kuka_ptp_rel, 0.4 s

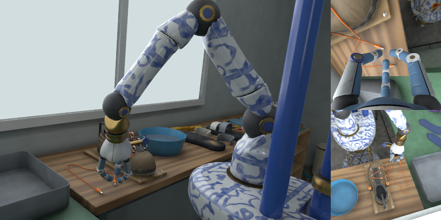R joints -42 31 14 116 -41 44 -45, 371 271 46, 25 -23 -94, -62 71 -34, 20, tips 0 -18 146, 16 9 147, -16 9 146. Torso joints 500. Base. Camera -271 763 431, 67 -72 -20, -71 -69 9

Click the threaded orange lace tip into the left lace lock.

PTP_REL {A1 1.74, A2 -2.10, A3 -4.49, A4 -0.25, A5 10.54, A6 -4.04, A7 21.71}
GRIP(20.6)
